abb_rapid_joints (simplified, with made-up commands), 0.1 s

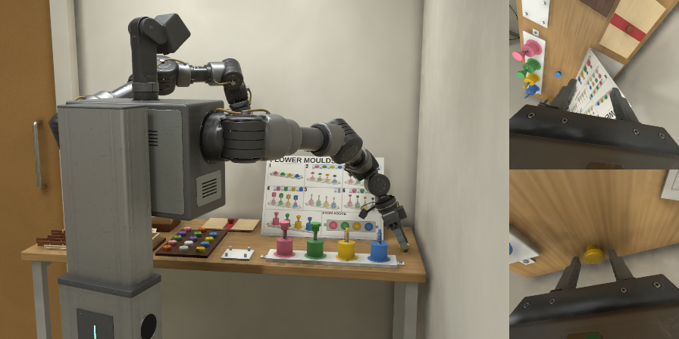R joints 87 22 -142 37 -58 13 -165, 672 -526 28, 9 -42 -90, 98 20 0, 52. L joints 114 -4 -114 53 -68 36 91, 658 3 301, 11 -22 -97, 88 47 0, 63. Torso joints 733. Base. Camera -1122 -854 574, 89 42 -17, 43 -90 -1
T_ROB_R: MoveAbsJ [87.3,21.7,-141.7,36.8,-57.9,13.1,-164.8], v10, fine, tool0;
T_ROB_R: g_MoveTo 51.9;
T_ROB_L: MoveAbsJ [114.3,-3.9,-113.8,52.6,-67.9,35.7,91.1], v10, fine, tool0;
T_ROB_L: g_MoveTo 63.1;
Set_torso [732.7];
Set_base [0.0,0.0,0.0];

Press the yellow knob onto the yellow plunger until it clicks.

T_ROB_R: MoveAbsJ [86.8,21.6,-141.8,36.3,-57.5,13.1,-164.7], v30, fine, tool0;
T_ROB_R: g_MoveTo 22.6;
T_ROB_L: MoveAbsJ [114.3,-4.0,-113.8,52.6,-67.9,35.7,91.1], v10, fine, tool0;
